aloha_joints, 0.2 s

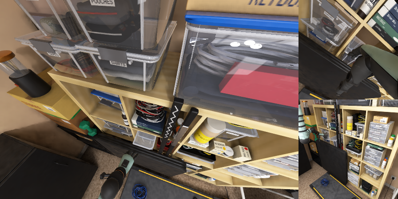R joints -58 -8 110 71 -52 -17, 338 197 587, 12 0 -99, 99 0 12, 96, tips 15 -12 123, 26 105 124, 5 106 125, -16 106 122, -40 102 103. Torso joints 485. Base. Camera 273 23 1372, 61 19 -77, 30 -95 0
[-1.011, -0.132, 1.918, 1.234, -0.903, -0.298, 1.00, 0.015, -0.012, 0.123, 0.026, 0.105, 0.124, 0.005, 0.106, 0.125, -0.016, 0.106, 0.122, -0.040, 0.102, 0.103, 0.485, 0.000, 0.000, 0.000]

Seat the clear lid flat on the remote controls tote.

[-0.922, -0.272, 2.018, 1.072, -0.861, -0.211, 1.00, 0.015, -0.012, 0.123, 0.026, 0.105, 0.124, 0.005, 0.106, 0.125, -0.016, 0.106, 0.122, -0.040, 0.102, 0.103, 0.485, 0.000, 0.000, 0.000]
